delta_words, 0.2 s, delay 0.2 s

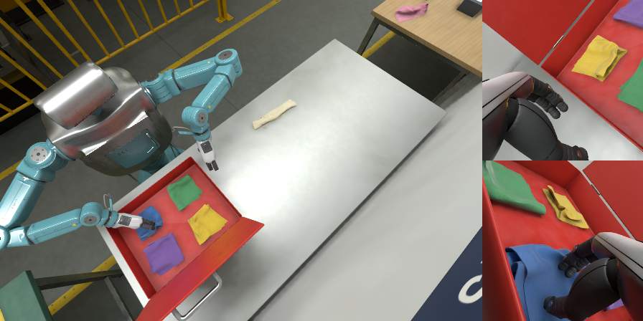R -472 1016 127, 10 99 -3, 97 -10 -22, 45, tips 15 27 124, 21 87 127, 4 86 128. L -173 860 365, -11 99 13, -46 -16 87, 55, tips 15 -12 125, 21 -82 125, 4 -82 125. Base. Camera 1039, -4 92 39, 100 4 0

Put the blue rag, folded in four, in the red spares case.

R down 2 tipaway 0 open 19t501500500i501516498m500523497 L right 0 open 1t500501500i500499500m500500500
